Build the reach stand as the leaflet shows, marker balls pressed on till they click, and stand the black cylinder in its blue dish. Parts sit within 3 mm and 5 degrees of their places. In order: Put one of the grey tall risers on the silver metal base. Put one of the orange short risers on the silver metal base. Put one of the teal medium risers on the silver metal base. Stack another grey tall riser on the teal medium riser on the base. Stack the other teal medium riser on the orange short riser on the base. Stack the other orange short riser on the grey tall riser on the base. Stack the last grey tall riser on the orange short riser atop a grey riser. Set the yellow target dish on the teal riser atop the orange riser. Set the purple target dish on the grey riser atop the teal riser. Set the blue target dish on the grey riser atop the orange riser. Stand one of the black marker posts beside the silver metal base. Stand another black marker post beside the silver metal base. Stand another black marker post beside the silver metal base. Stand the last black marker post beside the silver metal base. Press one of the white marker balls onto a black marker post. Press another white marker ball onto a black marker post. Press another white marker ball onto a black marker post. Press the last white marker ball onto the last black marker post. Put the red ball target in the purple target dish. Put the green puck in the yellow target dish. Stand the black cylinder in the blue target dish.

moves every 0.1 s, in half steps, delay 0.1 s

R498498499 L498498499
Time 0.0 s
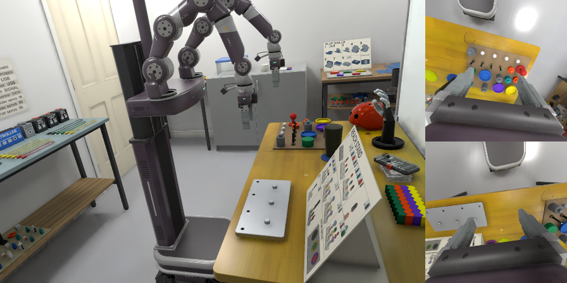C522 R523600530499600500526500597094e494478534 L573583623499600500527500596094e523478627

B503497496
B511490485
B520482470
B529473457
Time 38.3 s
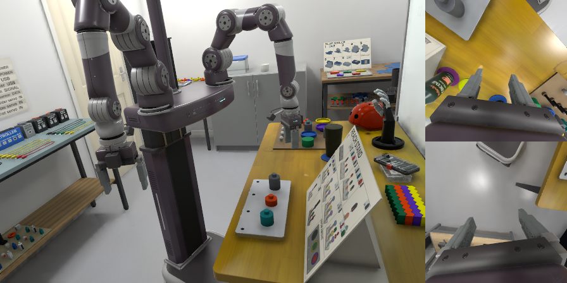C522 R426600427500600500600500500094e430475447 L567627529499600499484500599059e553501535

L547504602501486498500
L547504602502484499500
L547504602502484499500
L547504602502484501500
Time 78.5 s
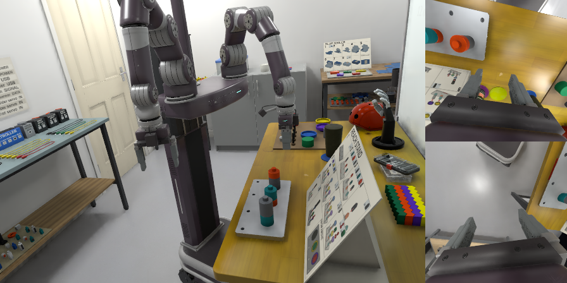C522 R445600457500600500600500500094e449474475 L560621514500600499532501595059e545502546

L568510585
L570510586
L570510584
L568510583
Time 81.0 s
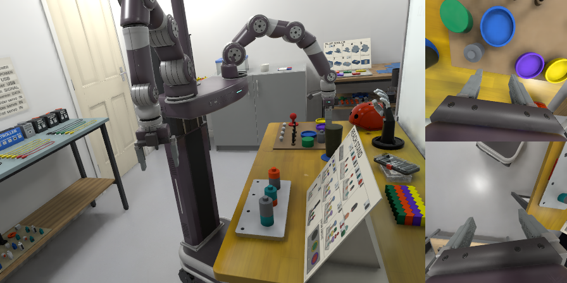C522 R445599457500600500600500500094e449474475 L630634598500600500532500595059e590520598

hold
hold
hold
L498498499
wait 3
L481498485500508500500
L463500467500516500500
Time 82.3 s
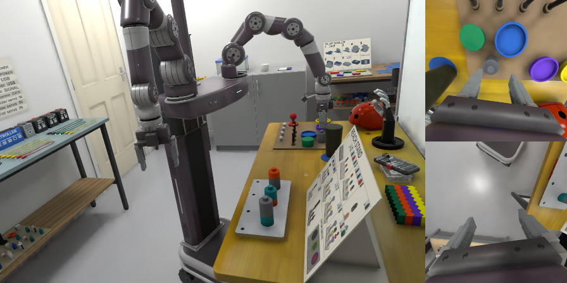C522 R445599457500600500600500500094e449474475 L620634588501600501547499588059e586516592

L489500493
hold
hold
hold
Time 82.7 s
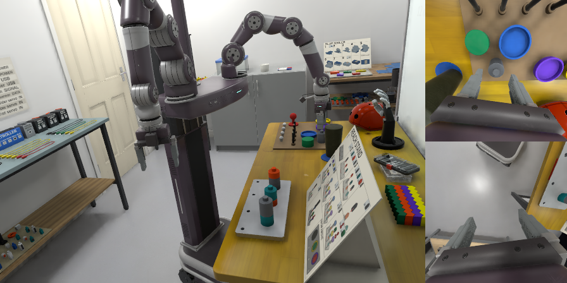C522 R445599457500600500600500500094e449474475 L618635586501600501550499587059e585515590

L500518500
L500538500
Re501500498 L500548500e504546501
L499548502
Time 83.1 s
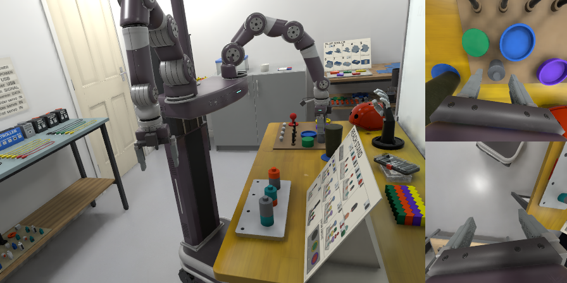C522 R445599457500600500600500500094e449474475 L618640586500600501550499587059e587519590

L499538502
L499524502
L498512501
hold
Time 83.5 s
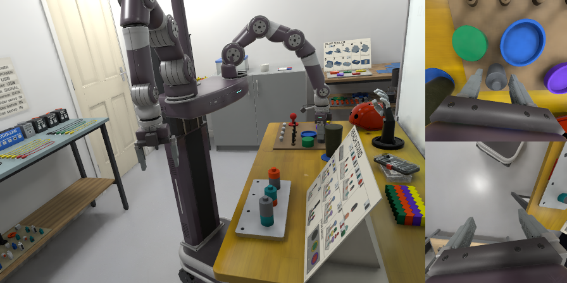C522 R445599457500600500600500500094e449474474 L618648586500600500550500587059e587528590

hold
hold
L499498502500500500460
L499498502500500500460
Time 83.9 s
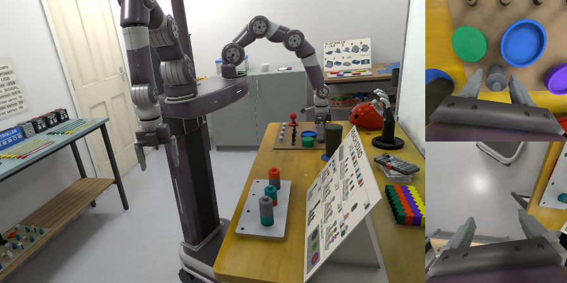C522 R445599457500600500600500500094e449474474 L618648586500600500550499587058e587528590

L500498500500500500460
L498498499500500500490
L498486501498500499490
L496466499498500499490
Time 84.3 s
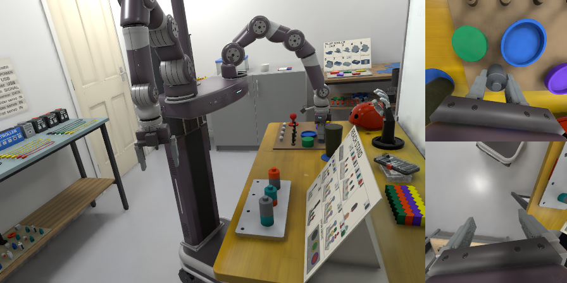C522 R445599457500600500600500500094e449474474 L618648586500600500550500587040e587528590

L485446486
L468434464
L449440442499498502500
L438460425499494502500
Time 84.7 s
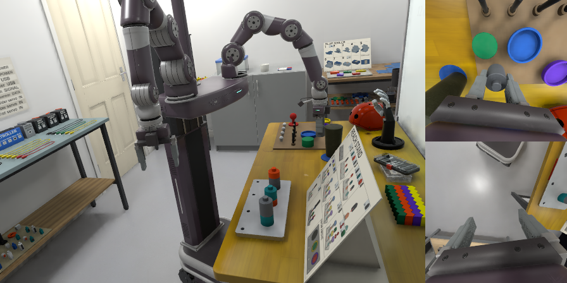C522 R445599457500600500600500500094e449474474 L614636581501600500549499587040e584517587

L434478417499494502500
L430484416499494502500
L429482418498494501500
L429482418497496503500
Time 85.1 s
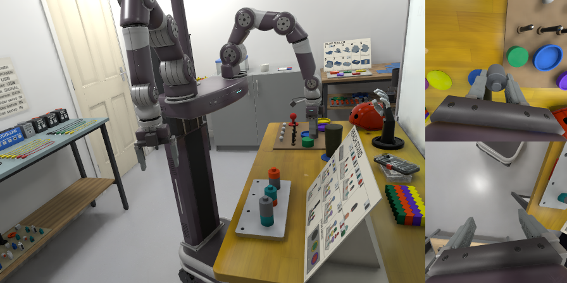C522 R445599457500600500600500500094e449474474 L599631563501600501545498589040e576509575

L430482416497496503500
L430482416498496501500
L429482418499496502500
L432482417499494502500
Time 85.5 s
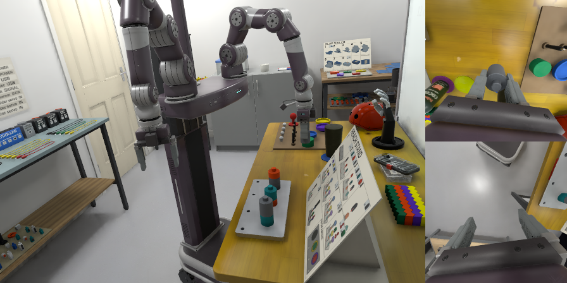C522 R445599457500600500600500500094e449474474 L584627544501600501542499591040e565505562

L429482418497494503500
L429482418497496503500
L429482418498496501500
L430482416498496501500
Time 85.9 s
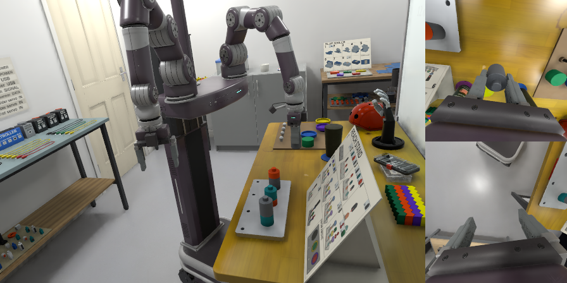C522 R445600457500600500600500500094e449474474 L569623526501600501538499592040e554502551

L429482418499496504500
L431482419499494504500
L431482419498494501500
L431482419498496501500
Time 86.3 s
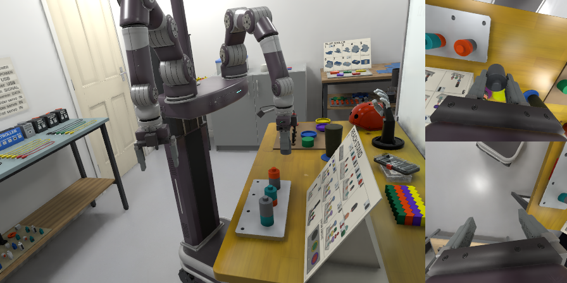C522 R445600457500600500600500500094e449474475 L554619507501600501535499594040e542502543

L435488426499496502500
L447498438499496502500
L462508456498498501500
L479516478
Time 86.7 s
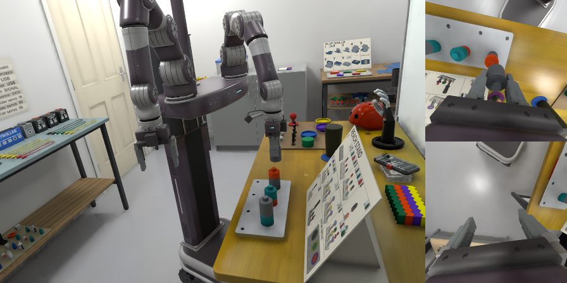C522 R445600457500600500600500500094e449474475 L541618492500600501532499595040e534505535

L491514493
hold
L499500502
hold
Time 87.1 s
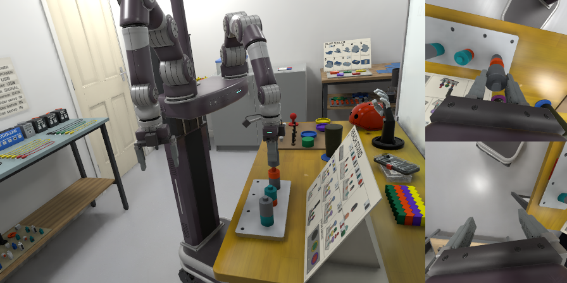C522 R445599457500600500600500500094e449474475 L540621490500600500532500595040e532508533

hold
L499510504
L498522506
L499522504
L499518504
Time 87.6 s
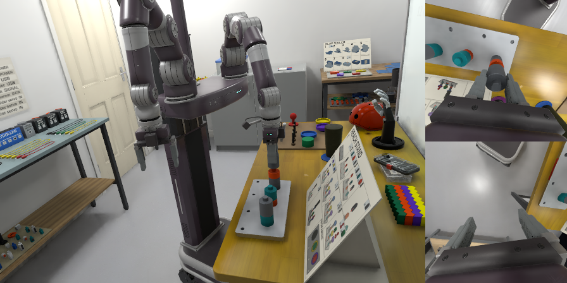C522 R445600457500600500600500500094e449474475 L539623490500600500532500595040e532511533

L501516504
L501514502
L499508502
hold
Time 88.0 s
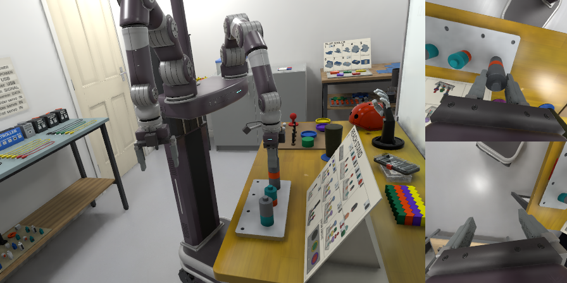C522 R445599457500600500600500500094e449474475 L540627491500600501532499595040e532514532

L499502502
hold
L499502502500500500518
hold
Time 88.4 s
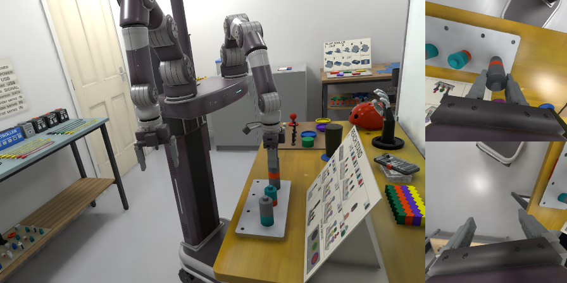C522 R445600457500600500600500500094e449474475 L540627491501600501532499595040e532514531

hold
hold
hold
hold
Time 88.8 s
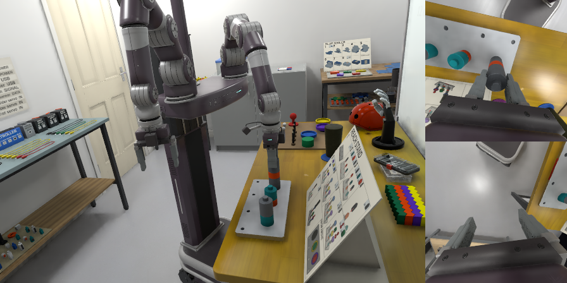C522 R445600457500600500600500500094e449474475 L539628491501600501532499595055e532514531

hold
hold
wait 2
L501498504
hold
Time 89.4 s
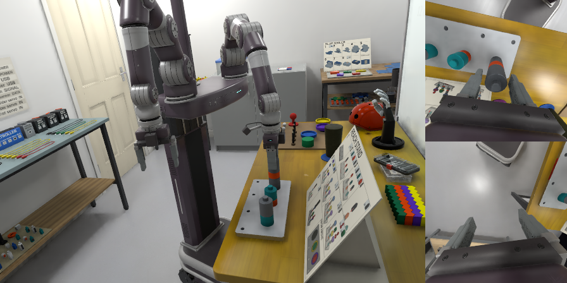C522 R445599457500600500600500500094e449474475 L539628491501600501532499595058e532514531

hold
hold
L501476502500500500536
L504454507
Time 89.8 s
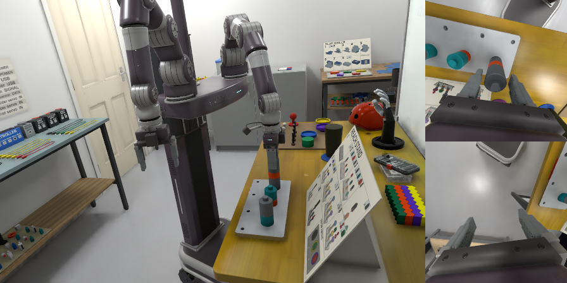C522 R445600457500600500600500500094e449474475 L540627491500600501532499595058e532514531

L515438527e506448531
L527436547e512442547
L536458558500508500500e517456544
L540486565500516500500e522474533
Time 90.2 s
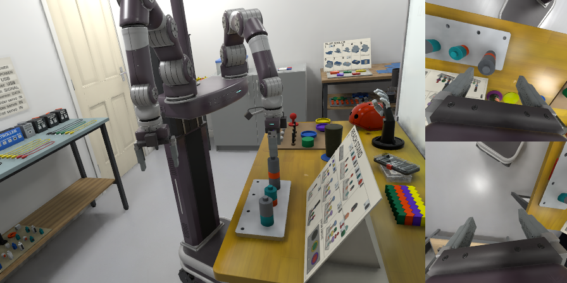C522 R445600457500600500600500500094e449474475 L544615497500600500533500594094e534503538

Re499500498 L548506575502516501500e531482529
L556514584502516501500
L559516589502516499500
L559514589501514498500
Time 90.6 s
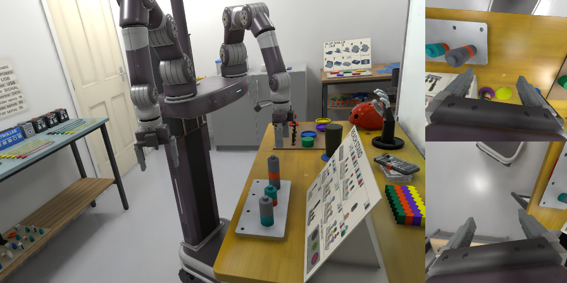C522 R445600457500600500600500500094e449474474 L555616514500600500545501589094e541498546

L558514591501514498500
L558516591502514499500
L559516589502514499500
L558516591501514498500
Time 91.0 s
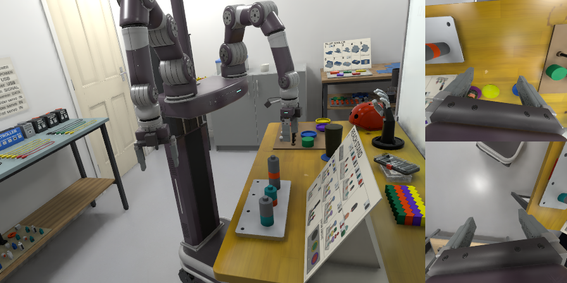C522 R445599457500600500600500500094e449474474 L568619533499600500554501584094e550498555

L558516591501514498500
L558514591502514499500
L558514591502514499500
L560516591503516497500
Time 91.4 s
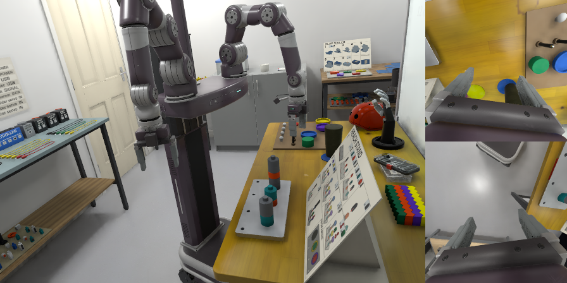C522 R445600457500600500600500500094e449474474 L580623552499600499563501577094e561499565

L559516593503516497500
L557516593502514499500
L558516591502514499500
L558514591502514499500
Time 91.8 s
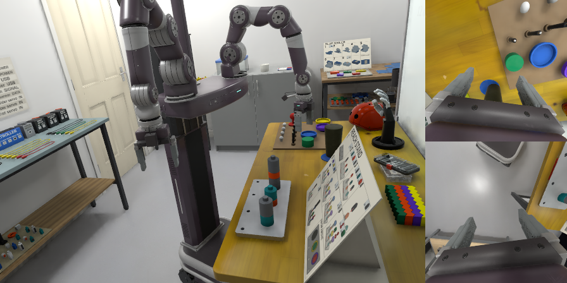C522 R445599457500600500600500500094e449474474 L593627572499600499572501569094e571502578

L558514591502514499500
L558514591502514499500
L558514591503514497500
L560514591503514497500
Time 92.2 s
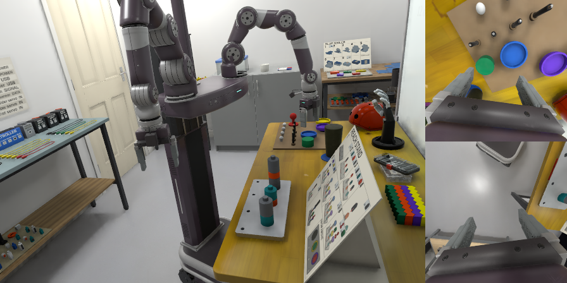C522 R445599457500600500600500500094e449474474 L606630591499600499579501561094e579507592

L558516591502514499500
L556516590502516499500
L559514589502516499500
L559514589502514499500
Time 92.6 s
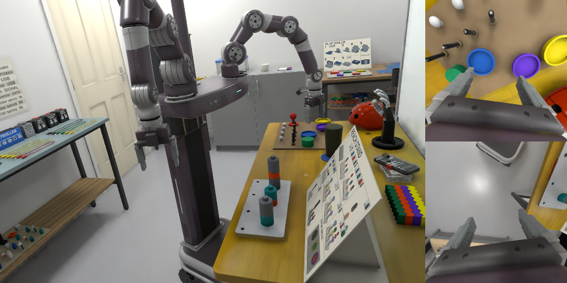C522 R445599457500600500600500500094e449474474 L618634610500600499586501551094e585514605

L556514590502514499500
L556514590502514499500
L557514588501514498500
L555516586501514498500
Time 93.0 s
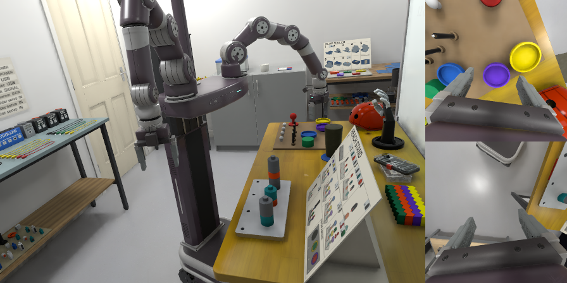C522 R445599457500600500600500500094e449474474 L631637630499600499591501541094e589524616

L545516570502512499500
L533516553502508499500
L520516533
L510514517
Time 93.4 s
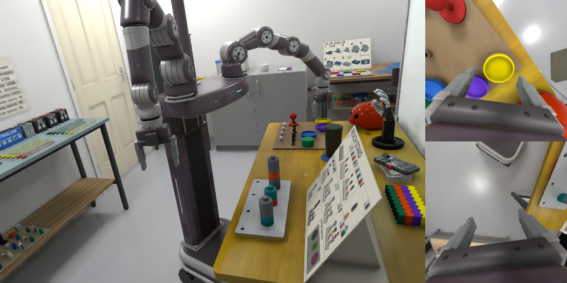C522 R445599457500600500600500500094e449474474 L640641643499600499594501534094e591537624

L504508507
hold
hold
hold
hold
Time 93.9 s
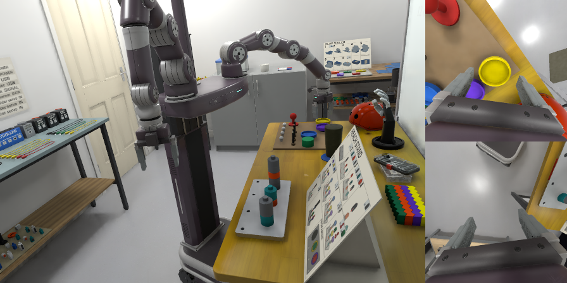C522 R445599457500600500600500500094e449474474 L641643645500600500594500534094e591541625

hold
L499498498
hold
L499498498
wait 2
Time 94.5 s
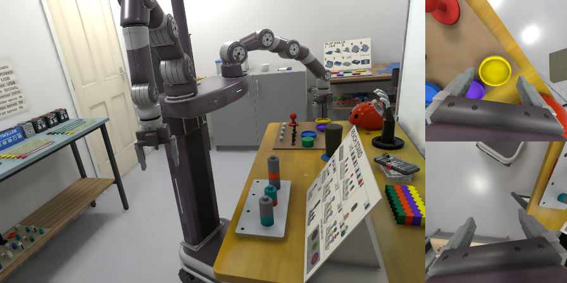C522 R445599457500600500600500500094e449474474 L641643644500600500594500534094e591541625

L497512497
L497528495
L497536495
L499534498
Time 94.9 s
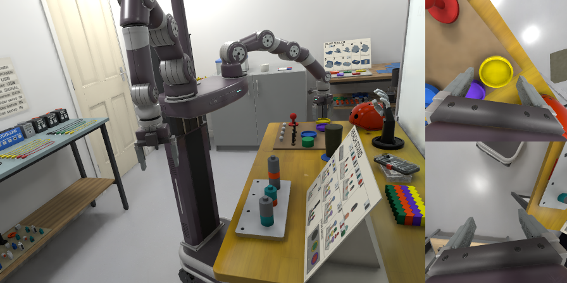C522 R445599457500600500600500500094e449474474 L641646644500600500594501534094e591544625

L498528499
L500516500501500498500
L498508499
hold
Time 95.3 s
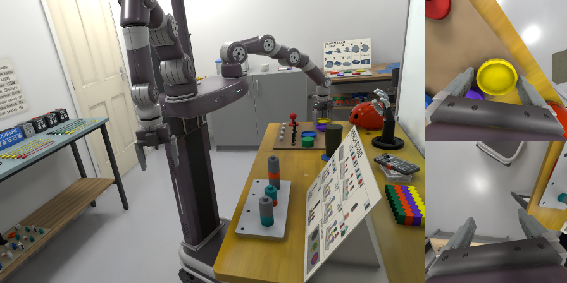C522 R445599457500600500600500500094e449474474 L641652643500600500594500534094e591550624

hold
hold
L498498501500500500460
L498498501500500500460
L498498499500500500460
